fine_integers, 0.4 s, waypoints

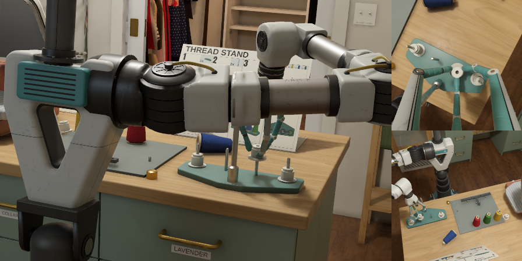R 485 -278 984, 26 13 -96, -6 -99 -15, 26, tips 0 -19 199, 18 10 199, -16 9 199. Base. Camera -1018 -604 1414, 92 30 -25, 32 -94 6
48459,-27793,98413,-29735,1187,-3806,2570,0,-1881,19893,1797,1045,19878,-1563,923,19879,0,0,0

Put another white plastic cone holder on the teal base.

48451,-27798,94372,-29733,1189,-3820,1093,0,-1141,19708,641,318,19451,-844,736,19675,-1,2,0
